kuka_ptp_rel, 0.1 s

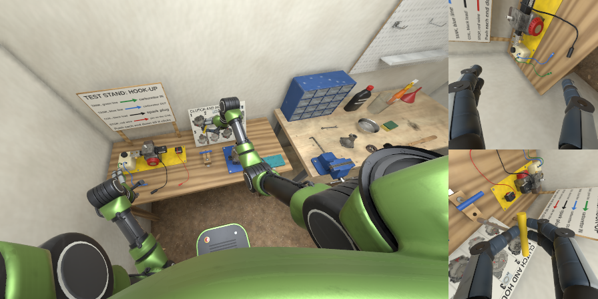R joints -8 28 83 11 -104 -57, 668 -24 1163, 29 74 -61, 23 57 79, 7, tips 0 -13 144, 12 12 146, -12 12 146. L joints 26 -15 134 0 -109 0, 426 385 1147, 69 33 -65, -58 -28 -76, 126, tips 0 75 145, 12 -74 147, -12 -74 147. Torso joints 842. Base. Head -12 58. Camera 102 -13 1833, 52 -11 -85, -21 -98 0

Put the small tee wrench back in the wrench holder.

R: PTP_REL {A1 -0.85, A2 -0.74, A3 0.80, A4 -1.32, A5 0.04, A6 3.26}
R: GRIP(0.0)
